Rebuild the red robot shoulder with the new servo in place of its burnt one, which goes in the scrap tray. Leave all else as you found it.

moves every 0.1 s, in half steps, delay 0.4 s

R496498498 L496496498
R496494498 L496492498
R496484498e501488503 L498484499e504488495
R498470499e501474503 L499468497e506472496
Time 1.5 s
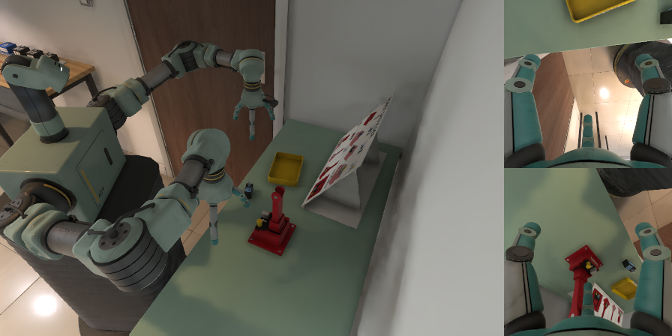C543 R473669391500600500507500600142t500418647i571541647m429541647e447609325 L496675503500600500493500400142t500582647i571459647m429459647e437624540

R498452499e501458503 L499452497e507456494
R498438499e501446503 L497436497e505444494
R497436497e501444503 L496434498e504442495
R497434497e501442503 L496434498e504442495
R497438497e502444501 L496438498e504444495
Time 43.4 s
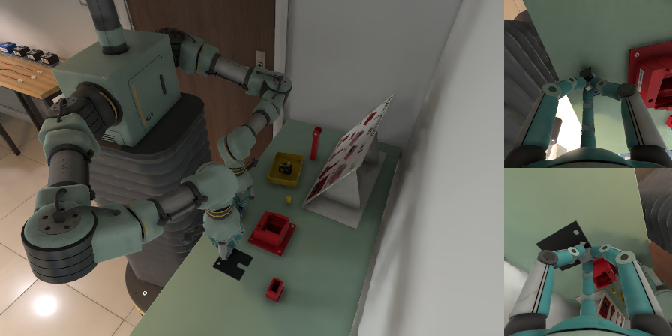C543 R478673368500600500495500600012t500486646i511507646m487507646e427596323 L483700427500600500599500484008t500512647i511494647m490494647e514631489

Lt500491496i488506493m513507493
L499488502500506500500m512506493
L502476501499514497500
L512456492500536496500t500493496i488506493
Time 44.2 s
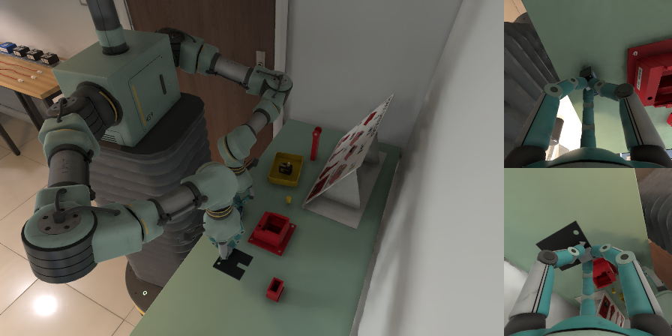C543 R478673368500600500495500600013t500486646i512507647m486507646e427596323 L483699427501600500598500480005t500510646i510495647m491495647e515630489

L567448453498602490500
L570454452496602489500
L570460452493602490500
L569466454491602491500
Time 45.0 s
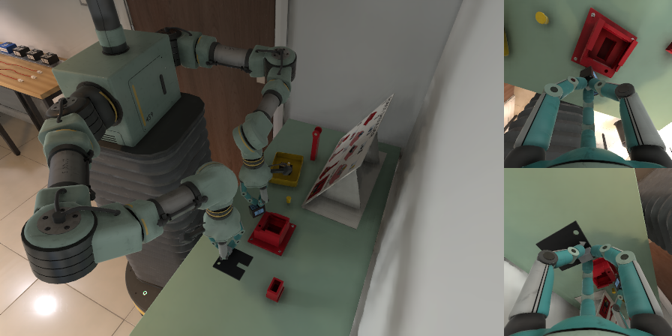C543 R478673368500600500495500600013t500486646i512507647m486507646e427596323 L500684416508600495547492412005t500510646i510495647m491496647e517608483

L530530483490584498500
Ri497497498 L517538490492562499500
L508536497494542499500
L502526501i488505493m513505493
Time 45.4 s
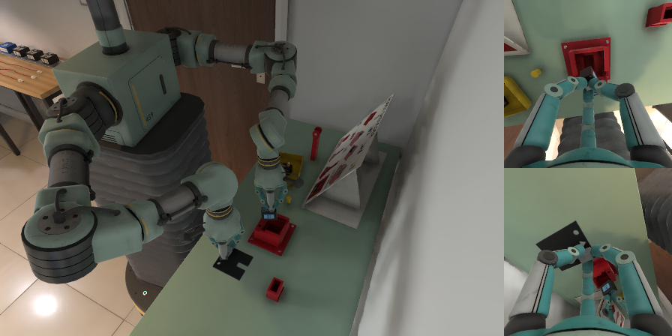C543 R478673368500600500495500600013t500486646i512507647m486507646e427596323 L510682408505599485487486402005t500510646i510495647m491496647e517604484

hold
hold
L499498502
hold
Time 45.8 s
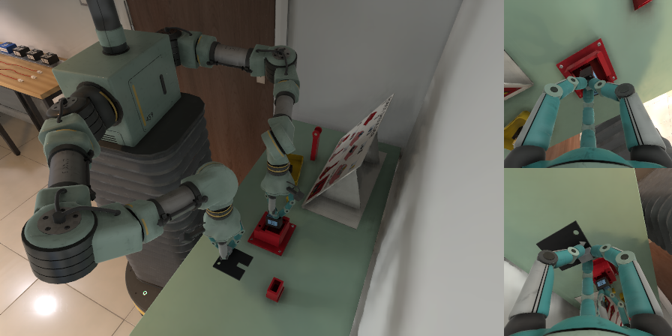C543 R478674368500600500495500600013t500486646i512507646m486507646e427596323 L513687406500598481456483412005t500510646i510495647m491496647e517608485

hold
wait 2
Rt499507497m508494496
hold
hold
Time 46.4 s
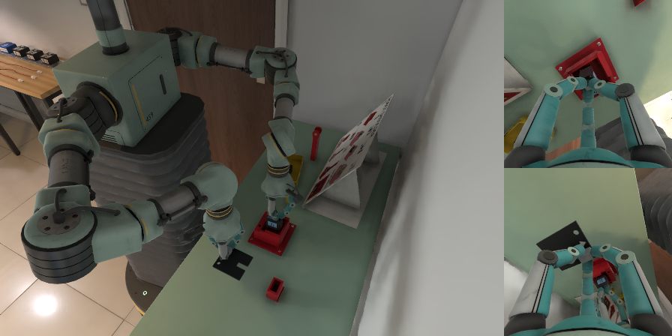C543 R478673368500600500495500600013t500486646i512507646m486507646e427596323 L513689406500598480454482413005t500510646i510495647m491495647e517609485

L499498502502498501500
L498502499505496502500
L499506497507494503500
L498510499i487504493
L497510501
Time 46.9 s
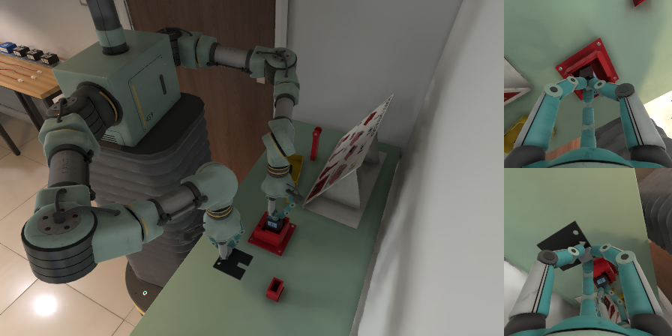C543 R478673368500600500495500600013t500486646i512506646m487508646e427596323 L513689406500598480454482413005t500510646i510495647m491495647e517609485

L494508504503498503500
L494504504504500506500
L499504502506500511500
L506502501507500514500
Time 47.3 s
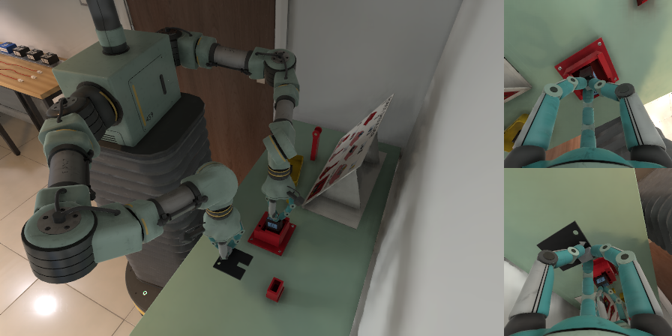C543 R478673368500600500495500600013t500486646i512506646m487508646e427596323 L514690405499599483456484412005t500510646i510495647m491495647e517610483

L507502503
L506502505506500507500
L501500503510500498500
L497502497517500492500
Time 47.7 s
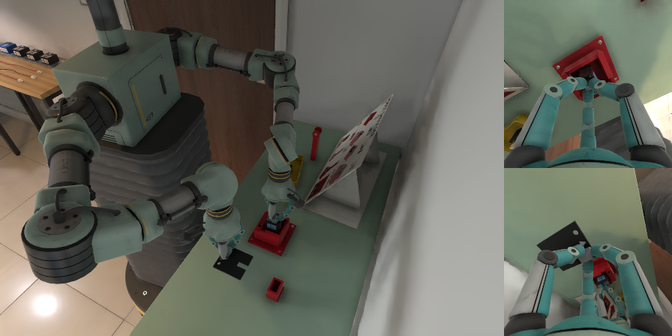C543 R478673368500600500495500600013t500486646i512506646m487508646e427596323 L513691405496599485457485411005t500510646i509494647m491495647e516611481

L492504492519500491500
L491508490519500491500
Rt499508496m507493495 L491510491517500492500
L499496506497500501500
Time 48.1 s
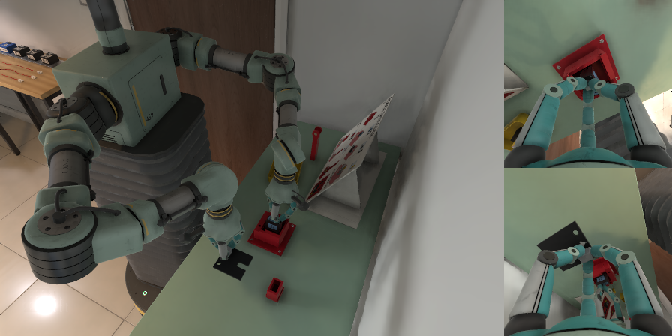C543 R478674368500600500495500600013t500486646i512506646m487508646e427596323 L514692405491599488458486410005t500510646i510494647m491495647e515612480

hold
L506486511
L499492506495500502500
hold
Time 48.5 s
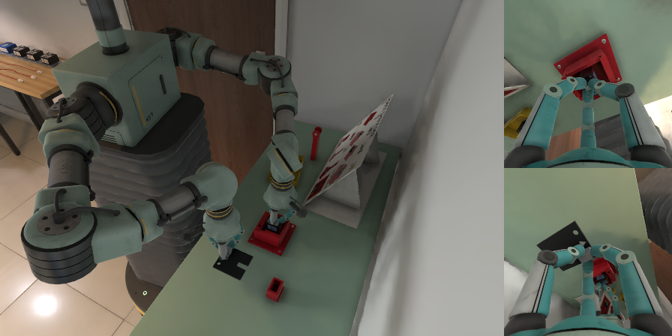C543 R478674368500600500495500600013t500486646i512506646m487507646e427596323 L513693404496600499457497410005t500509646i510494647m491495647e512610471

hold
L497492501496500498500
L497486503494500495500
L498482505490500493500
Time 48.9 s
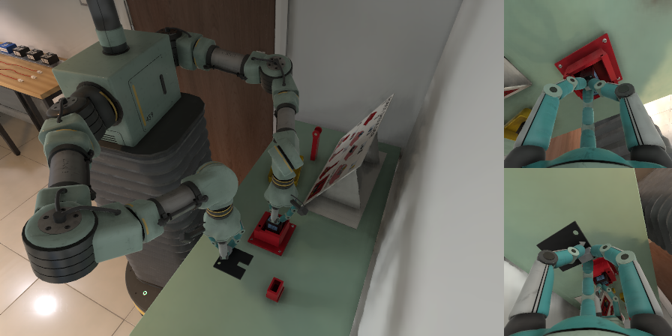C543 R478673368500600500495500600013t500486646i512506646m487507646e427596323 L514692405494600495457493410005t500509646i510494647m491495647e514610474

L495482506489500491500
L495482506488500492500
L492484503490500493500
hold
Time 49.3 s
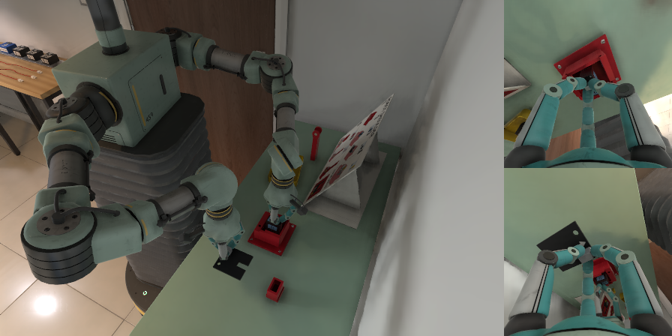C543 R478674368500600500495500600013t500486646i512506646m487507646e427596323 L514692404495600494457492410005t500509646i510494647m491495647e514610475

L495492502
hold
L498496504t500494497i487506493m513504493
hold
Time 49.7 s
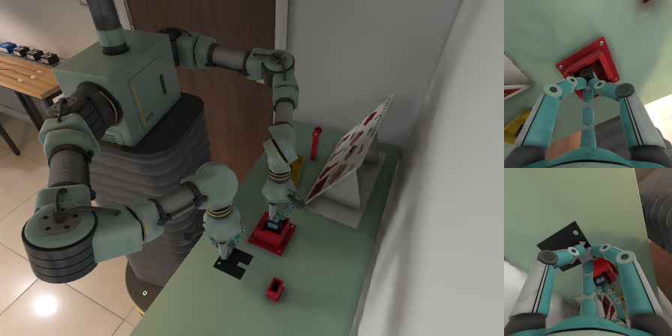C543 R478673368500600500495500600013t500486646i512506646m487507646e427596323 L513689405499599488457489410005t500509646i510494647m491495647e515608479

hold
hold
L498500504500498500500
L499504506
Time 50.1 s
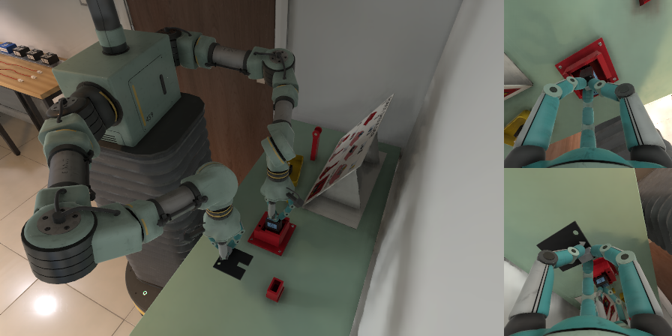C543 R478674368500600500495500600013t500486646i512506646m487507646e427596323 L513689405500599487457488411005t500509646i510494647m491495647e516608480

L499508506
L499510506500498500500
L498510505
L496506505
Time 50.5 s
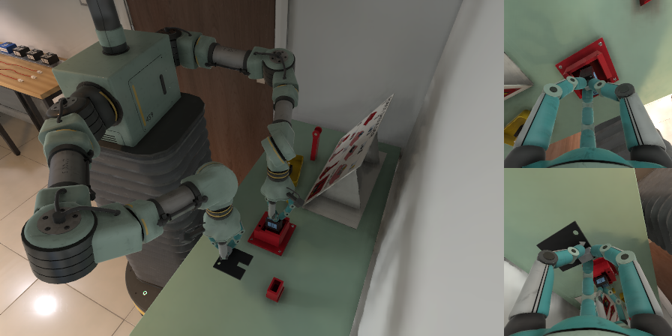C543 R478673368500600500495500600013t500486646i512506646m487507646e427596323 L513689405500599487457488410005t500510646i510495647m492494647e516608480

L496504505502500505500
L499502502506500511500
Ri496498499m507492496 L504502500509500515500
L507502503
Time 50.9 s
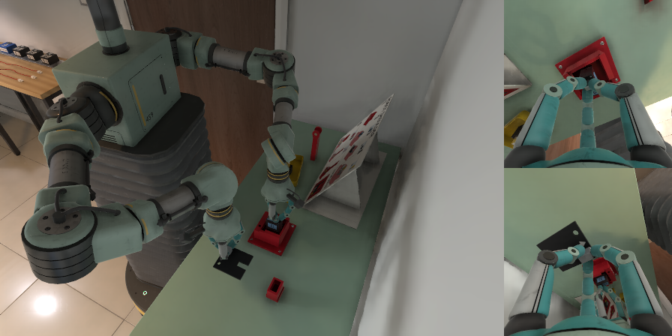C543 R478673368500600500495500600013t500486646i512506646m487507646e427596323 L513691405500599487458488410005t500510646i510495647m492494647e516609480

L506500505506500505500
L502500501510500498500i486505493m512506493
L495502496517500492500
L493504490517500490500
